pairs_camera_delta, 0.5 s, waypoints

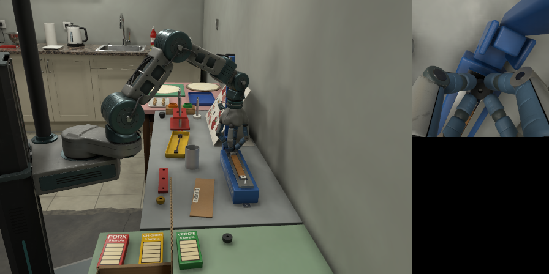R 105 32 1288, -3 92 38, 97 13 -22, 22, tips 0 -20 156, 20 0 157, 0 20 157, -21 0 157. Base. Camera 608, 3 -92 -39

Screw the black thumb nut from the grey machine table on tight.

position x=+0 y=-3 z=-1 rotation rx=+0.8 ry=-24.0 rz=-9.9 grip=+5 thumb thumb_x=+0 thumb_y=-2 thumb_z=+0 index index_x=+3 index_y=+0 index_z=+0 middle middle_x=+0 middle_y=+3 middle_z=+0 ring ring_x=-2 ring_y=+0 ring_z=+0 | base forward=+0 left=+0 turn_left=+0.0
